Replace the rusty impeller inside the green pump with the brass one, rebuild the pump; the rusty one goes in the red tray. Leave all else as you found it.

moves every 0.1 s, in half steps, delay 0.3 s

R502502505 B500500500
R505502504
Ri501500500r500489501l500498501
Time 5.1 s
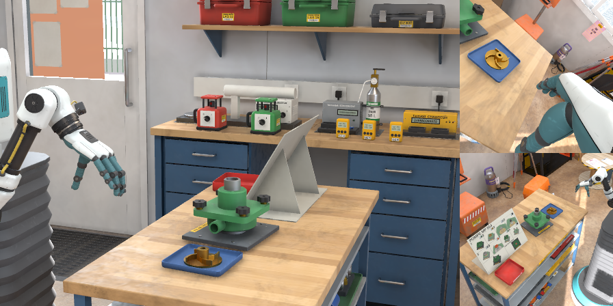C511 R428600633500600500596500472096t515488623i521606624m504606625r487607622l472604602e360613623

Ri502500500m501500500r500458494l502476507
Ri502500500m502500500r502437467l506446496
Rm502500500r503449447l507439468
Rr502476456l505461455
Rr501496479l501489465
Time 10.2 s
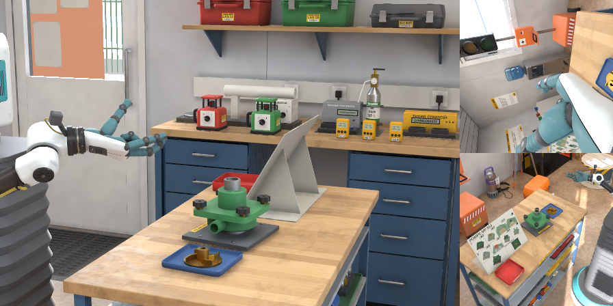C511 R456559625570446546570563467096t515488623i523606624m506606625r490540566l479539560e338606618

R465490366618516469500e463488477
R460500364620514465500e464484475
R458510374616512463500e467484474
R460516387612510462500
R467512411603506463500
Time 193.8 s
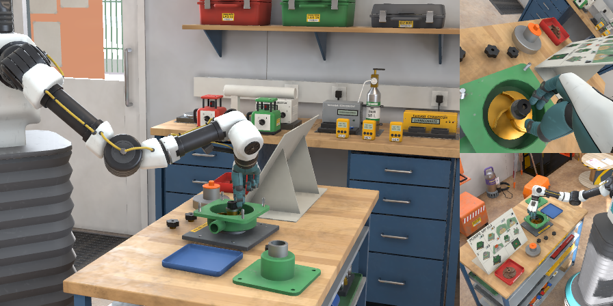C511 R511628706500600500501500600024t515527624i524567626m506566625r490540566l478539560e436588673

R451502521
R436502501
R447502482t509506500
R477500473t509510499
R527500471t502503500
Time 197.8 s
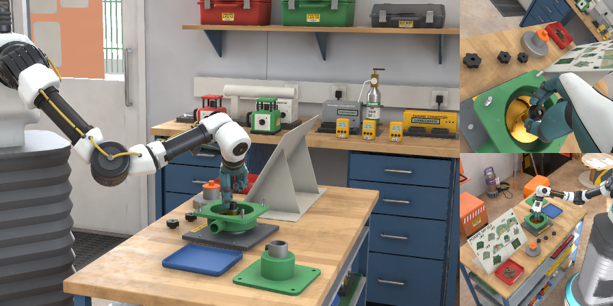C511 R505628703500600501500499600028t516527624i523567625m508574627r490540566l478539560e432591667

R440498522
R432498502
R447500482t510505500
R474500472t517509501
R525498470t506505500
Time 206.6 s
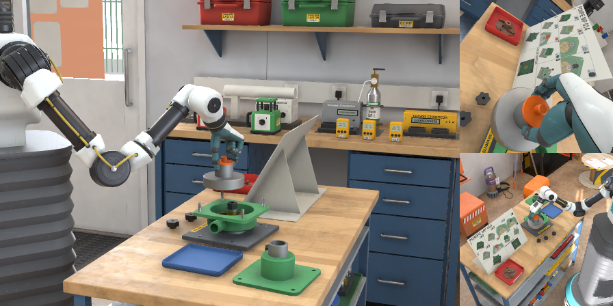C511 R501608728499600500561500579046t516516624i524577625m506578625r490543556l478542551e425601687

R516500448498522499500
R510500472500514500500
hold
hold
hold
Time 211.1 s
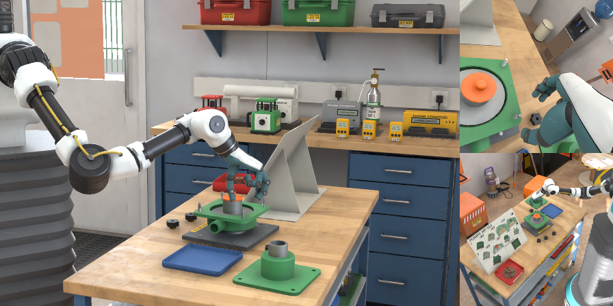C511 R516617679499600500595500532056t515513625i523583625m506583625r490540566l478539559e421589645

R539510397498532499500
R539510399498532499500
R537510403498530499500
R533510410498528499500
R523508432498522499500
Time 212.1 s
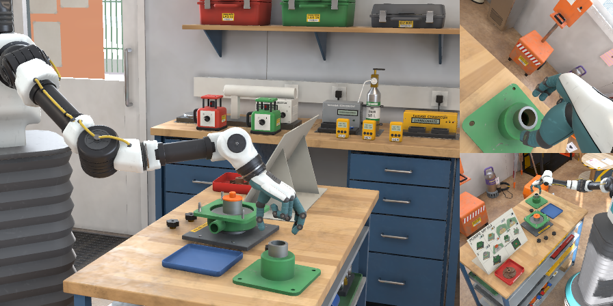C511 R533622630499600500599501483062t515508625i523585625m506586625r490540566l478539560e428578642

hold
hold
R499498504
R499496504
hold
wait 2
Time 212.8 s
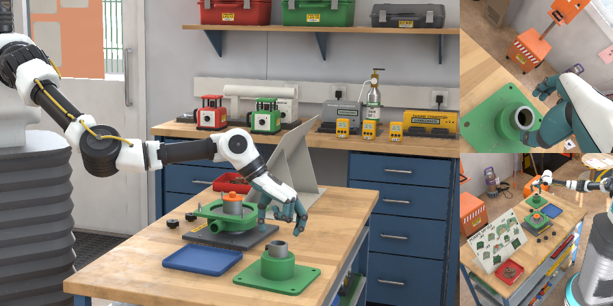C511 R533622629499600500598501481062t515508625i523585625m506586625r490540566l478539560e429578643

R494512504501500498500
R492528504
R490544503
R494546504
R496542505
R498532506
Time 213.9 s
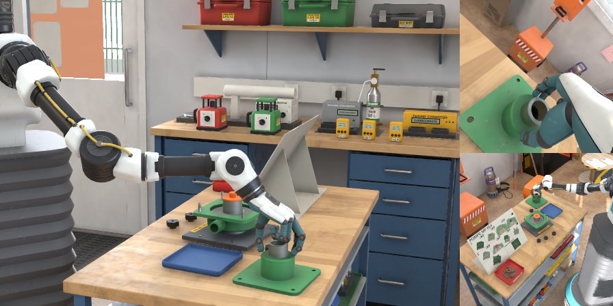C511 R533634629500600500598500481062t515508625i523585625m506586625r490540566l478539560e428582646

Ri500488500m500488500
Rt500510500i500488500m500488500
Ri500499500m500499500
Rt500508498i500495499m500496498r500500499l501500499
Rt502523494i499489497m500490496r500500497l501500497
Rt503536487i498481494m499482493
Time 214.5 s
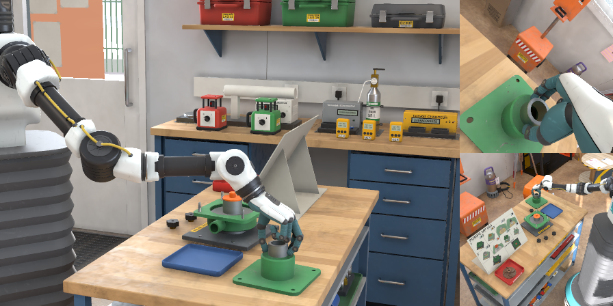C511 R533634629500600500598500481041t515519625i524574626m506575626r490540566l478539560e428582646

Rm499481494r500500497l501500497
Rt504537486i497479494m499478493r500500497l501500497
hold
Rm500479493r500500497l500500498
Rr500500497l500500498
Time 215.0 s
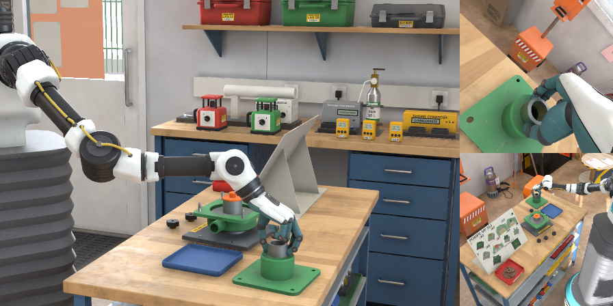C511 R532634629500600500598500481037t515521624i524572625m506574625r490540563l479539557e428582646

hold
Rr500501498l500501498
hold
hold
Rt503537486r499501499l500501499
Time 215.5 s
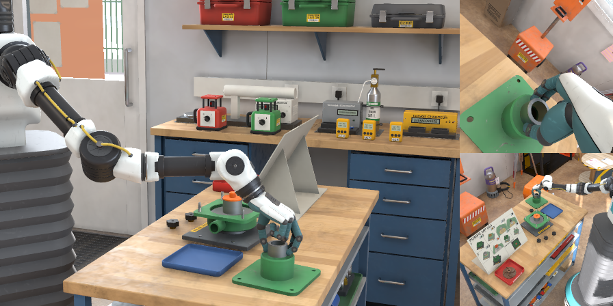C511 R533634629500600500598500482037t515521624i523572625m505574625r491540558l479539553e428582646

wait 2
R498480506r500501499l500501499
R497460509
R493432527
R484412547
R474410569
R470418581500498500500
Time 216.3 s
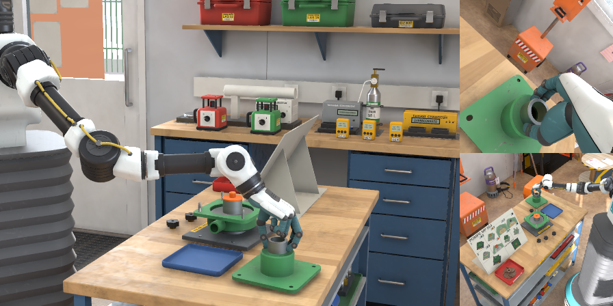C511 R533630630500600500598500481037t515521624i523572625m505574625r490542556l478542551e427581644

R470428589
R473430590
R472438594
R470444600
R466452605500498500500
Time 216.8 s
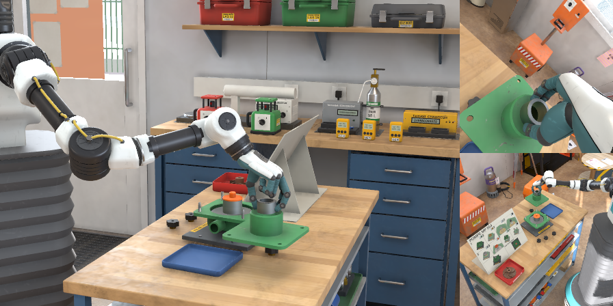C511 R526611647501600500598499482037t515521624i523572625m505573625r490542556l478542551e423578637

R468458607
R468464607
R470466608499498502500
R468476607
R467484609500498500500
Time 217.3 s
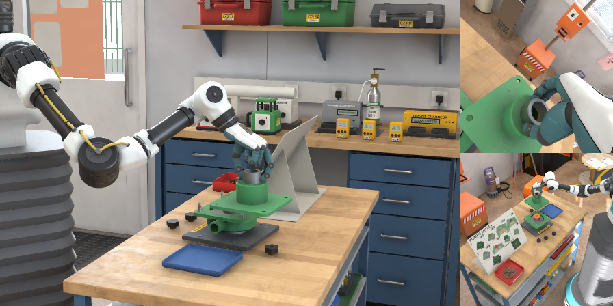C511 R517599671501600500598499482037t515521624i523572625m505573625r490542556l478542551e426586648

R466500605500498500500
R470510595t502538486r500501500
R477514574
R486508552
R495502528
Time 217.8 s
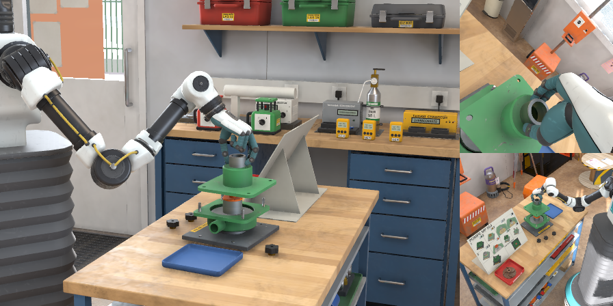C511 R508596697501600500599499484037t515521624i523572625m505573625r490542556l478542551e427598679

hold
hold
hold
hold
R500496506
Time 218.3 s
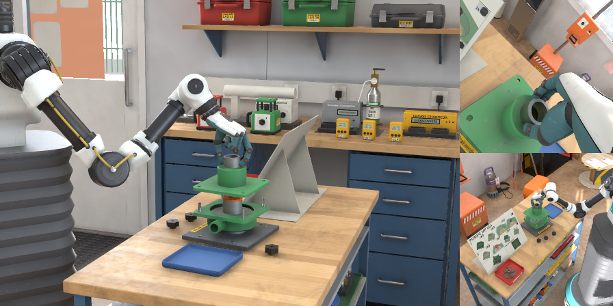C511 R506599706500600500599500484037t515521624i523572625m505573625r490543556l478542551e423601692

hold
hold
R502496505
hold
hold
R502516507497500501500
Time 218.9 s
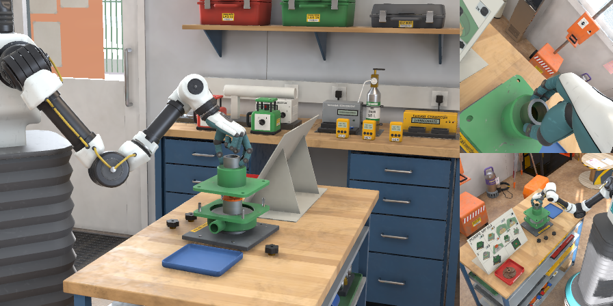C511 R506599706500600500599500484037t515521624i523572625m505574625r490543556l478542551e423601692

R504534508495502502500
R504542508
R504532506
R501532504
R501534504
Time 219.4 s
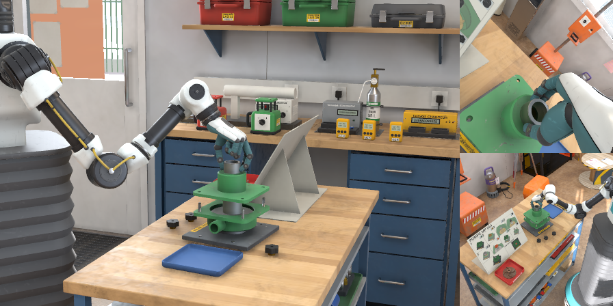C511 R506604706499600498599501483037t515521624i523572625m505574625r490543556l478542551e422602693

R501532504
R501526504
R501514504
hold
hold
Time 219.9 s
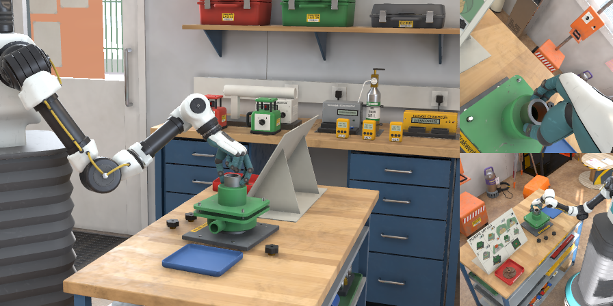C511 R506613706499600498599501483037t515521624i523572625m505574625r490543556l478542551e418605692

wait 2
R501500504t501529491i499485497m500484495
Rt500510498i500495499m500494499
Rt500499500i500501500m500501500
Rt500497500i499503500m500503500
Rt500496500i499505500m500505500
Rt500485499i500516499m500515499r500498503l500498504
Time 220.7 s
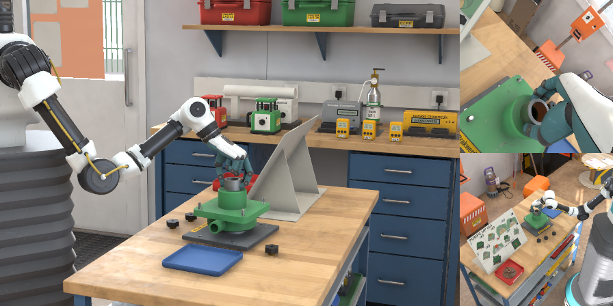C511 R506615706500600498599500483038t515520624i524572625m505574626r490543556l478542551e416606691

Rt500488500i500512500m501511500r500497504l500499503
Rt500493500i501507500m501505500r500498506l501498506
hold
Rr500500502l500500503
R501500504t500501500r500500502l500500502
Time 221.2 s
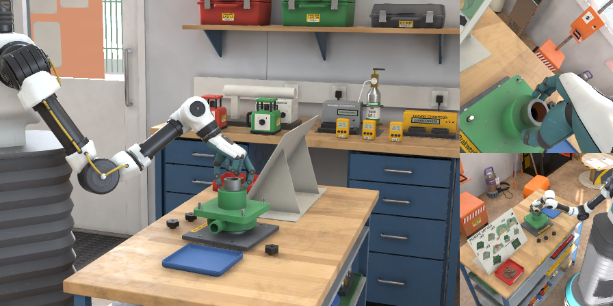C511 R506615706499600498599500483064t515508624i523586625m506587625r490541559l478540553e417606691

Rr500500502l500500502
R501496504
R501480504r500500502
R500458506500498500500r500500502
R493444515500486500500
R483442524500470500500t500506500i500494500m500495499
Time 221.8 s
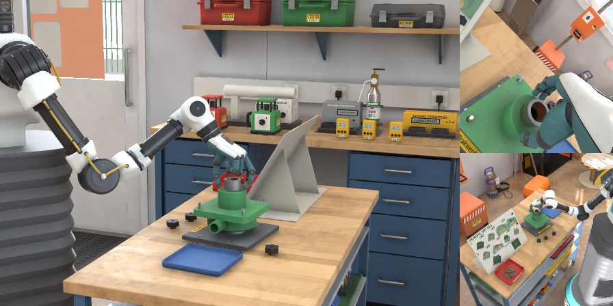C511 R506614706499600498599500483064t515507624i524586625m506586626r490540564l478539559e417606692

R471470536502452501500t500511500i500489500
R462504544504438499500t500505500i500495500m500495500
R458534549502432501500t500504500i500495500m500495500
R458548549502432501500t500503500m500495500
R459560553502432501500m500498500
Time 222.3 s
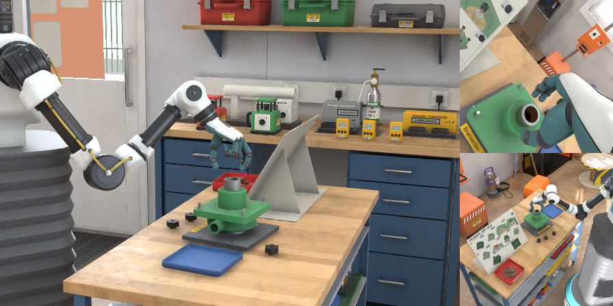C511 R503603710500600498600500502054t515512624i524581625m506582625r490540566l478539559e420604692

R457564551502432501500t502518497i499491499m500492498r500500498l501500499
R457566551500432500500t501505499i499496499m500497499r500500499l501500500
R458566549500432500500t500497500i500501500m500500501r500500501l500500501
R460568550502432501500r500500501
R460566550502434501500m500502501
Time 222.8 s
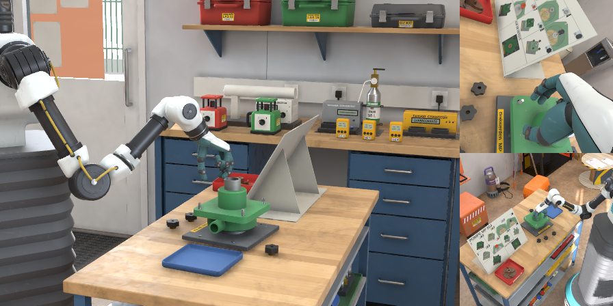C511 R492615722500600500581500559040t515521624i524574625m506576625r490540566l479539559e411609684

R460564548500434500500
R462560544500440500500
R473544535500454500500
R481532525500468500500
R490516516500482500500
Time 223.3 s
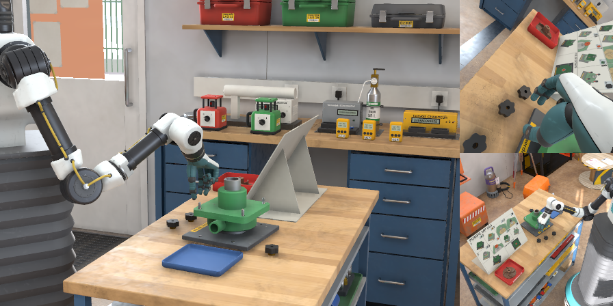C511 R481631733500600500534500594042t515518624i524575625m506576625r490540566l478539560e406611685

hold
hold
hold
hold
hold
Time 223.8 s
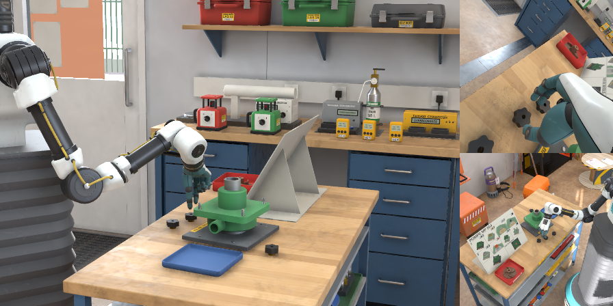C511 R476638738500600500509500600043t515518624i524575625m506576625r490540566l478539560e406611689

R504502501
hold
hold
R501500504
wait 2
R496522505
R494542504
R495552502
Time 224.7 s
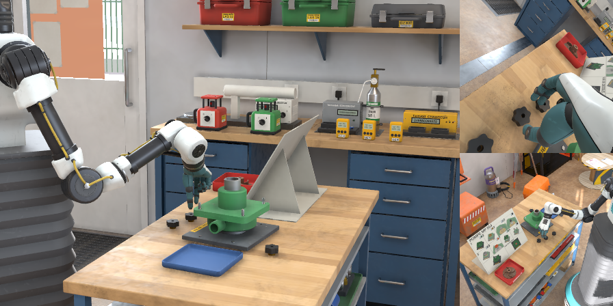C511 R476638738500600500509500600043t515518624i524575625m506576625r490540566l478539560e406611689

R499544502
R501526504
R501510504
hold
Rt500505500i500495500m500495500
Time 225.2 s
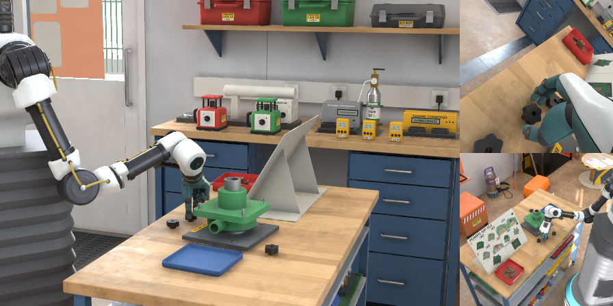C511 R475647738500600500509500600043t515518624i524575625m506576625r490540566l478539560e404612689

hold
R501502503i500495500m500495500
Rt500504500i500495500m500495500
Ri500496500m500495500
R501502504t500499500i499500500m500499500
Rt501508498i499498499m500497498r500500499l501500499
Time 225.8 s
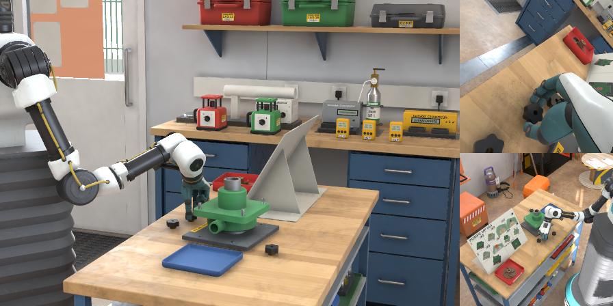C511 R475647738500600500509500600034t515522624i524570625m506571625r490540566l478539560e403612689

Rt501518496i499494498m500493497r500500497l501500497
Rt502523494i499490497m499490496
Rt501521494r500500497l501500497
Rt501521494i499489497m500488496r500500497l500500498
Rr500500497l500500498
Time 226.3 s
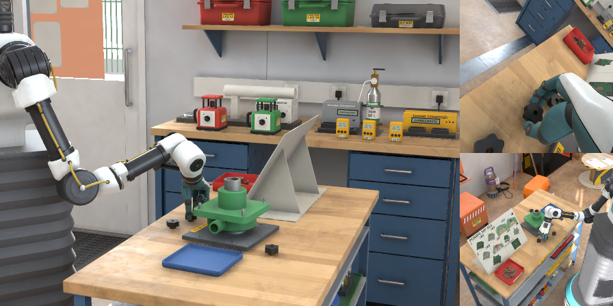C511 R475648738500600500509500600029t515524624i523568625m506569625r490540565l479539559e403612689

Rr500500497l500500498
Rr500500497l500501498
hold
Rt502521494r500501498l500501498
R501490503
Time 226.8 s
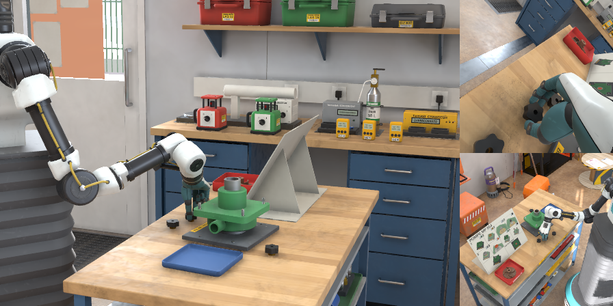C511 R475648738500600500509500600028t515525624i524567625m507569625r490540560l479539555e403612689

R503472503
R515448499500506500500r499501499l500501499
R535428491500512500500
R555418483499518502500
R567416476499522502500r500501499l500500499
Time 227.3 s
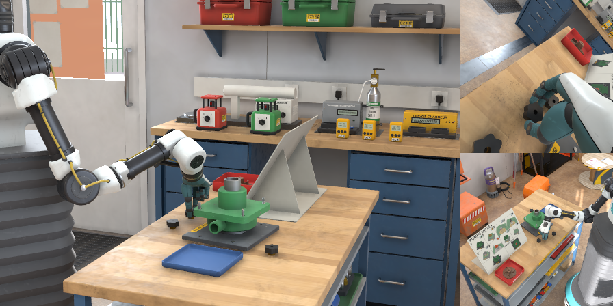C511 R476644738500600500510500600028t515525624i524567625m507569625r491541558l479541552e404612689

R570420475500524500500
R570424475500524500500
R562434479500522500500
R548452484500516500500
R528474493500510500500
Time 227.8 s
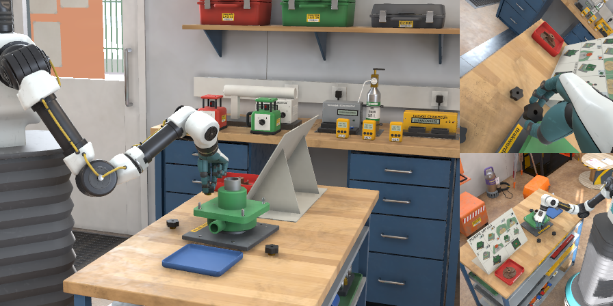C511 R490623732500600500527500596028t515525624i524567625m507569625r490542556l478542551e417606685

R513490500
hold
hold
hold
hold
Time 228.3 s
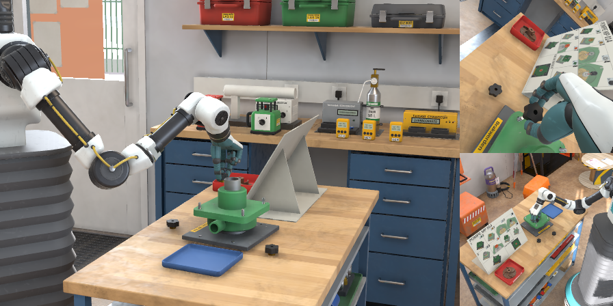C511 R499614728499600501537500593028t515525624i524567625m507569625r490542556l478541551e425600683

hold
hold
R501502504
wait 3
R503516503
R503530503
R503536503t503521494r500501499
R503530503
R503524503
R501524503
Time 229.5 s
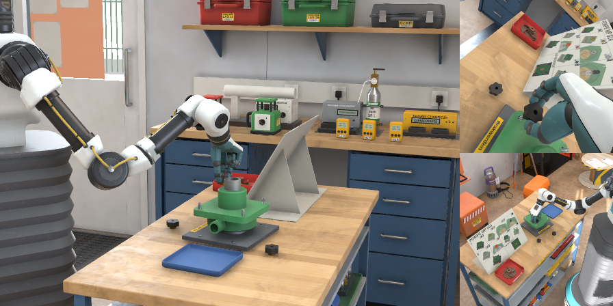C511 R499617728499600501537500593028t515525624i524567625m507569625r490542556l478541551e424601683

R501524504
R501522504498508499500
R501514504498546499500
R501504504500582500500
R501502504501568498500
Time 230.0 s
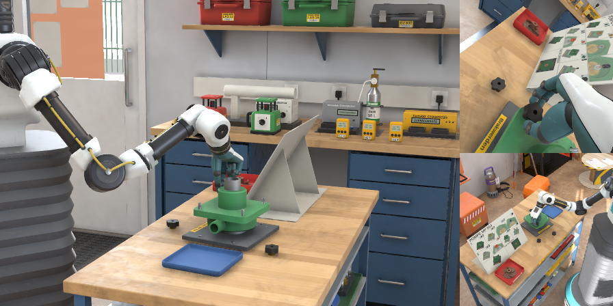C511 R499624728499600501537500593028t516525624i524567625m507568625r490543556l478542551e422602683

R501504504500532500500
hold
hold
R501502504t502517496i498492499m499492498
R504500501t500506499i499497499m500497499
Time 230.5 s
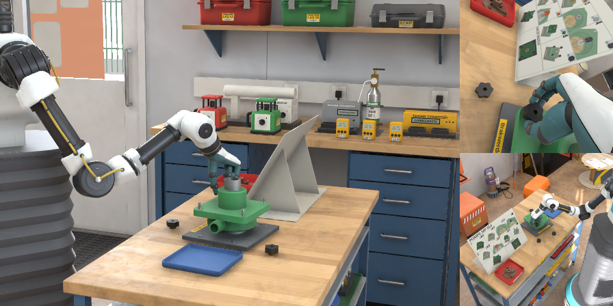C511 R499625728500600501571500570028t515525624i524567625m507568625r490543556l478542551e414607687

R519500487498500499500t500499500i500501500m500501500
R532502473t500497500i501503500m501503500
R530500474t498497500i500503500m500504500
hold
Rm500502500r500498504l500499503
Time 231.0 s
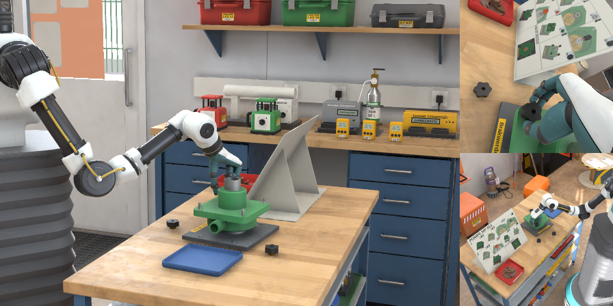C511 R500625726500600500572500570031t517523624i524570625m507568625r490543556l478542551e415607687

Ri500501500r500499503
Ri500501500m500501500r500498507l501498506
Rt500501500m499500500r500499508l501498507
Rt500510498i499496499m499496499r500499506l501499505
Rt500503500i499497500m500497500r500500503
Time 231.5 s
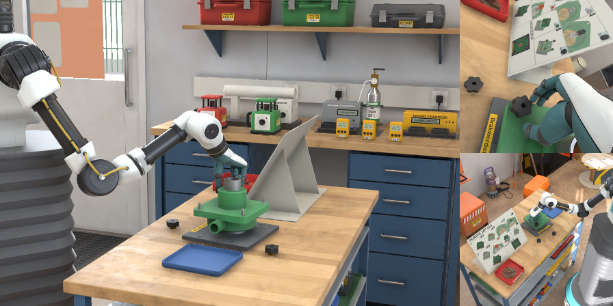C511 R503625724500600500572500570037t515520624i524572625m507573625r490542559l478540553e418605684

R503502503t501513497i499494499m500494498r500500499l500501500
R502502507t500498501i500502501m500501501r500500501
R502502526i500501501m500501501l500500501
R498500548
R476500559
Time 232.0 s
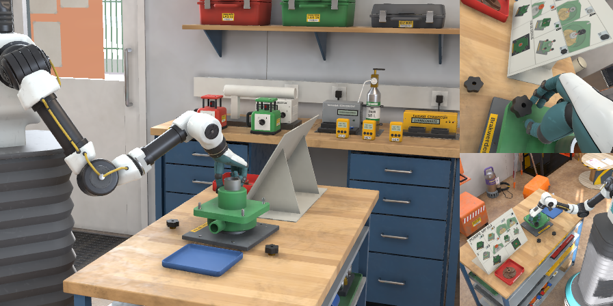C511 R503625723500600500572500570023t516530623i523568625m506568624r490540565l479539559e418605684

R449502557t504502500
R438502532t511508500
R455502495t510512500
R496502456t502504500
R533502439t499501500
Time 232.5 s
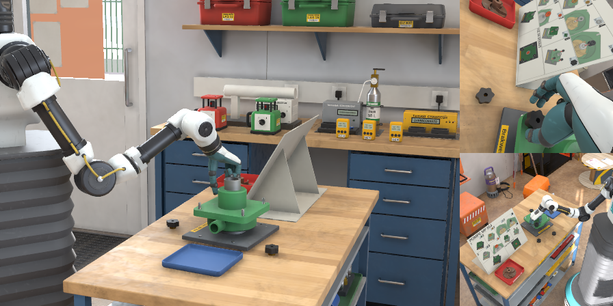C511 R497625733500600500571500570037t512518625i523570626m506570626r490540566l478539560e414607693

R560502449t498499500m499496499
R565506471i500498499m498488497
R540504514i499491499m499493498
R507500553m500499500
R468498569i500499500
